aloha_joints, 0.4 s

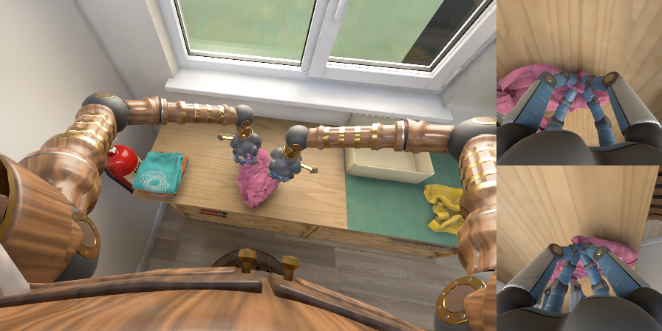R joints 35 72 -121 107 62 -61 -37, 532 -55 914, 0 10 -99, -49 86 9, 1, tips 0 -9 179, 9 0 181, 1 12 180, -12 3 181. L joints 35 65 -114 91 67 -66 -71, 613 92 879, -3 -7 -100, 71 70 -7, 20, tips 0 19 179, 20 0 179, 0 -20 179, -20 0 179. Torso joints 555. Base. Camera 102 10 1780, 46 7 -88, 15 -99 0
[0.616, 1.140, -1.987, 1.582, 1.161, -1.148, -1.238, 0.10, 0.000, 0.019, 0.179, 0.020, 0.000, 0.179, 0.000, -0.020, 0.179, -0.020, 0.000, 0.179, 0.604, 1.260, -2.119, 1.863, 1.090, -1.069, -0.645, 0.00, 0.000, -0.009, 0.179, 0.009, 0.000, 0.181, 0.001, 0.012, 0.180, -0.012, 0.003, 0.181, 0.555, 0.000, 0.000, 0.000]

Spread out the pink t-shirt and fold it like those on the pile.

[0.615, 1.140, -1.987, 1.582, 1.161, -1.149, -1.237, 0.00, 0.000, 0.010, 0.179, 0.011, 0.000, 0.179, 0.000, -0.010, 0.179, -0.010, 0.000, 0.179, 0.604, 1.260, -2.119, 1.863, 1.090, -1.069, -0.645, 0.00, 0.000, 0.019, 0.160, -0.031, 0.000, 0.147, 0.000, -0.028, 0.149, 0.030, 0.000, 0.148, 0.555, 0.000, 0.000, 0.000]
